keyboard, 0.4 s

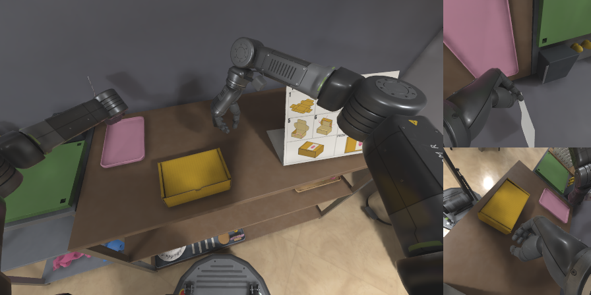R 29 413 426, 27 96 -1, -92 26 -30, 11, tips 15 34 124, 21 60 125, 4 60 125, -12 61 122, -27 63 109. L -475 439 563, -70 2 71, -2 -100 1, 0, tips 11 -55 119, 19 -38 120, 6 -46 63, -10 -43 56, -22 -42 51. Base. Head 0 49. Camera 1396, 0 77 63, 100 0 0

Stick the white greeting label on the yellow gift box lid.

L> d57 r5 s20 k1 e12 l2 ring 0 0 1
